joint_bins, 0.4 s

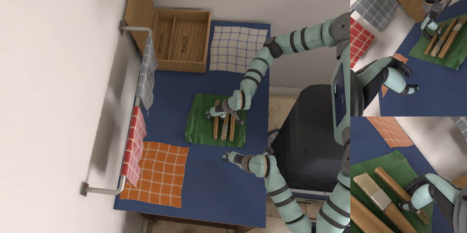R joints 53 21 -57 92 45 -98 97, 513 -8 13, -1 0 -100, 100 4 -1, 29, tips 13 18 104, 18 59 105, 3 60 105. L joints 22 54 -28 131 56 -83 61, 432 197 82, 8 -4 -100, -94 34 -9, 30, tips 13 -18 104, 18 -61 105, 3 -61 105. Torso joints 236. Base. Camera 506 538 1364, 13 -37 -92, -99 -12 -9

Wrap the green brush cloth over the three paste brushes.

129 128 129 130 130 125 129 96 128 128 128 128 128 128 128 128 128 128 128 128 128 128 128 128 96 128 128 128 128 128 128 128 128 128 128 128 128 128
